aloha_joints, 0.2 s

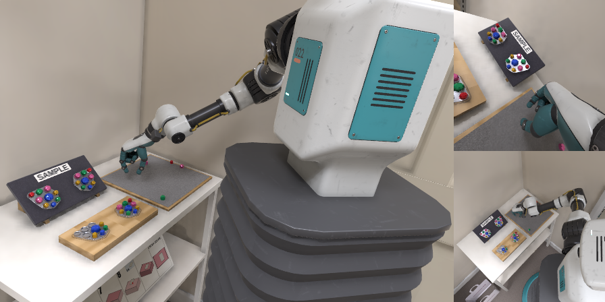R joints -33 60 93 35 -25 36, 319 -552 65, 0 1 -100, 97 -24 0, 14, tips 15 27 124, 15 68 126, 6 44 74, -10 40 66, -22 39 59. Torso joints 454. Base. Camera 316 467 591, -27 -88 -38, -96 23 15
[-0.572, 1.054, 1.617, 0.607, -0.428, 0.621, 0.14, 0.015, 0.027, 0.124, 0.015, 0.068, 0.126, 0.006, 0.044, 0.074, -0.010, 0.040, 0.066, -0.022, 0.039, 0.059, 0.454, 0.000, 0.000, 0.000]

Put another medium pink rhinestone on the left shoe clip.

[-0.589, 1.143, 1.455, 0.902, -0.314, 0.422, 0.15, 0.015, 0.027, 0.124, 0.015, 0.067, 0.126, 0.006, 0.044, 0.074, -0.010, 0.040, 0.066, -0.021, 0.039, 0.059, 0.454, 0.000, 0.000, 0.000]
